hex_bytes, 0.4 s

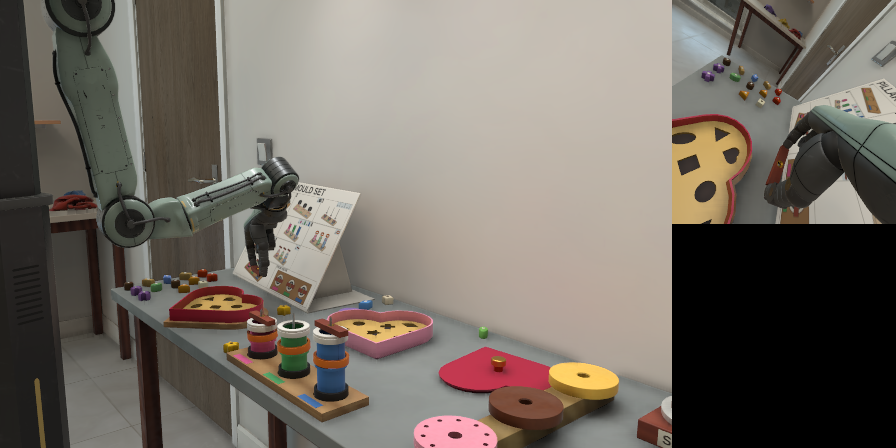R -195 366 1494, -1 100 0, -39 -1 92, 43, tips 19 14 149, 20 99 150, 8 53 78, -13 50 70. Base. Camera 1262, 0 17 98, 100 1 0

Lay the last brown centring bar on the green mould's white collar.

7715E86CC7FC807BA4C1D800800800800800800800800800800800800800800800
